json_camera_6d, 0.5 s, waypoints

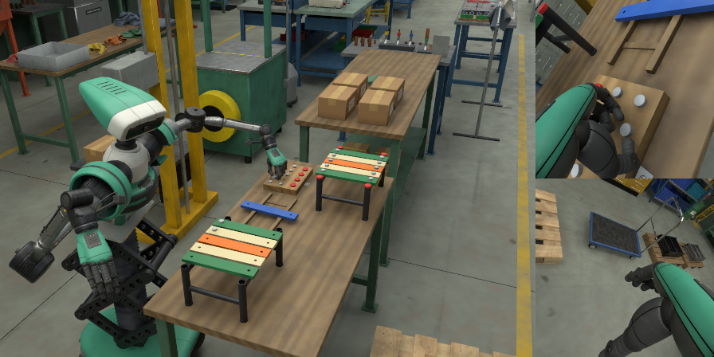R -418 261 1355, 2 87 49, 52 41 -75, 96, tips 15 -12 123, 21 106 124, 4 106 125, -13 107 122, -28 104 102. L 33 -2 2398, 2 88 48, -52 -40 76, 15, tips 17 -26 107, 17 -67 108, 7 -44 74, -10 -40 66, -21 -39 60. Base. Camera 1179, -2 -88 -48
{"right": {"position": [-0.418, 0.261, 1.355], "rotation": [0.854, -0.268, 0.446, 0.519, 0.406, -0.752], "gripper": 0.096, "thumb": [0.015, -0.012, 0.123], "index": [0.021, 0.106, 0.124], "middle": [0.004, 0.106, 0.125], "ring": [-0.013, 0.107, 0.122], "little": [-0.028, 0.104, 0.102]}, "left": {"position": [0.033, -0.002, 2.398], "rotation": [-0.857, 0.263, -0.444, -0.515, -0.404, 0.756], "gripper": 0.015, "thumb": [0.017, -0.026, 0.107], "index": [0.017, -0.067, 0.108], "middle": [0.007, -0.044, 0.074], "ring": [-0.010, -0.040, 0.066], "little": [-0.021, -0.039, 0.060]}, "base": [0.000, 0.000, 0.000]}

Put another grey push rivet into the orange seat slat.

{"right": {"position": [-0.418, 0.261, 1.355], "rotation": [0.854, -0.268, 0.445, 0.519, 0.406, -0.752], "gripper": 0.096, "thumb": [0.015, -0.012, 0.123], "index": [0.021, 0.106, 0.124], "middle": [0.004, 0.106, 0.125], "ring": [-0.013, 0.107, 0.122], "little": [-0.028, 0.104, 0.102]}, "left": {"position": [0.032, 0.003, 2.400], "rotation": [-0.856, 0.261, -0.446, -0.517, -0.402, 0.756], "gripper": 0.004, "thumb": [0.017, -0.031, 0.107], "index": [0.018, -0.058, 0.108], "middle": [0.007, -0.044, 0.074], "ring": [-0.010, -0.040, 0.066], "little": [-0.021, -0.039, 0.060]}, "base": [0.000, 0.000, 0.001]}
